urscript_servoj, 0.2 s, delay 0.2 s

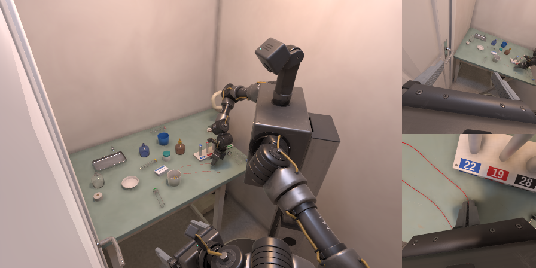R joints 59 50 -117 120 -41 -58 -26, 335 -316 16, 29 -6 -95, -20 -98 0, 3. L joints 109 132 -83 133 -56 32 -101, 279 491 437, 74 -48 -48, -53 -85 3, 110. Torso joints 866. Base. Camera 139 854 1037, 19 -80 -56, -97 -25 3
servoj([1.0236, 0.8758, -2.0455, 2.1028, -0.7105, -1.0093, -0.4574]) # right
rq_move(249) # right
servoj([1.9078, 2.3110, -1.4470, 2.3284, -0.9694, 0.5570, -1.7656]) # left
rq_move(0) # left
set_torso([0.866])
set_base([0.000, 0.000, 0.0000])

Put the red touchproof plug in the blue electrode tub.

servoj([1.2272, 0.8113, -2.0633, 2.2427, -1.0573, -0.9377, -0.0748]) # right
rq_move(255) # right
servoj([1.9081, 2.3105, -1.4498, 2.3268, -0.9691, 0.5562, -1.7678]) # left
set_base([0.000, 0.000, 0.0001])
